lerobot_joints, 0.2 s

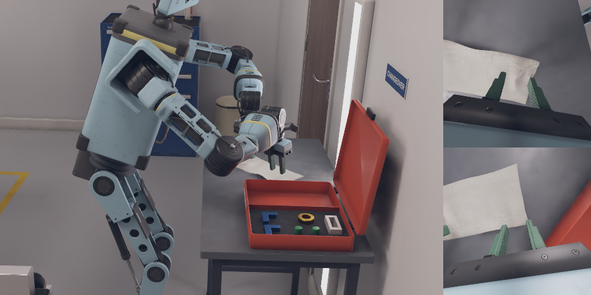R joints 67 25 -62 100 -130 90 17, 487 -83 60, 16 15 -98, 69 -72 1, 36. L joints 97 23 -103 109 -105 77 -48, 386 60 57, 0 1 -100, -69 73 0, 44. Torso joints 470. Base. Camera 230 -2024 887, 3 93 -36, 100 -1 4
{"right_j1.pos": 67.0, "right_j2.pos": 25.0, "right_j3.pos": -61.7, "right_j4.pos": 99.6, "right_j5.pos": -129.8, "right_j6.pos": 90.1, "right_j7.pos": 17.1, "right_grip.pos": 32, "left_j1.pos": 97.3, "left_j2.pos": 23.1, "left_j3.pos": -103.5, "left_j4.pos": 108.7, "left_j5.pos": -105.4, "left_j6.pos": 77.0, "left_j7.pos": -48.2, "left_grip.pos": 40, "t1.pos": 470.1, "forward.pos": 0.0, "left.pos": 0.0, "turn_left.pos": 0.0}

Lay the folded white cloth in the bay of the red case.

{"right_j1.pos": 65.3, "right_j2.pos": 28.4, "right_j3.pos": -59.1, "right_j4.pos": 109.1, "right_j5.pos": -132.1, "right_j6.pos": 86.4, "right_j7.pos": 20.5, "right_grip.pos": 32, "left_j1.pos": 96.8, "left_j2.pos": 30.1, "left_j3.pos": -97.2, "left_j4.pos": 102.1, "left_j5.pos": -90.6, "left_j6.pos": 74.2, "left_j7.pos": -65.6, "left_grip.pos": 40, "t1.pos": 470.0, "forward.pos": 0.0, "left.pos": 0.2, "turn_left.pos": 0.0}
